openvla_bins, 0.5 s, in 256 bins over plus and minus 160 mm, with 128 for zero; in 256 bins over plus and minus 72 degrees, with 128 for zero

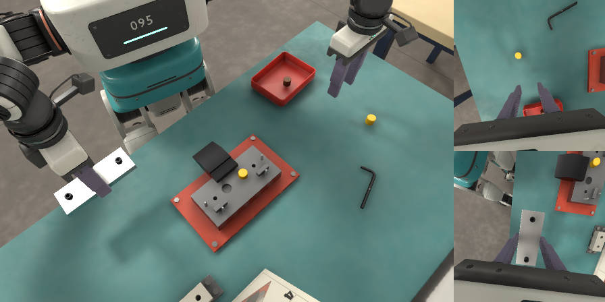R -253 53 611, 7 50 87, 66 63 -41, 56. L 264 -153 734, 5 50 87, -75 59 -29, 44. Base. Camera 655, -6 -50 -87

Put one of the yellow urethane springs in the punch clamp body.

128 128 128 128 128 128 91 182 163 116 129 128 128 87 128 128 128
